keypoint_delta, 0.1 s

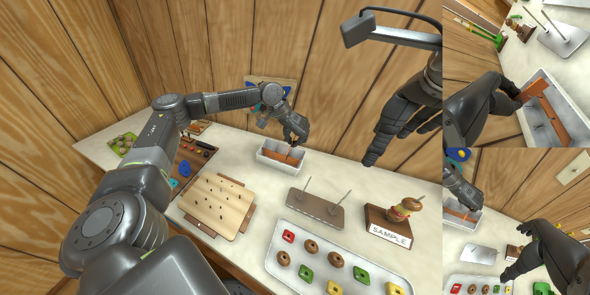R 271 187 207, 0 100 0, 73 0 68, 96, tips 15 -12 123, 21 106 124, 4 106 125, -13 107 122, -28 104 102. L 250 375 441, 17 95 26, -83 0 56, 0, tips 14 -41 124, 23 -53 126, 6 -54 125, -10 -43 56, -22 -42 51. Base. Head 47 38. Camera 478, -4 66 75, 100 6 0

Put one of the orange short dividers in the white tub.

R500500500500500500500500500 L493511506509503489516499484t501484494i498508497m500507497r500500500l501501501 B500500500
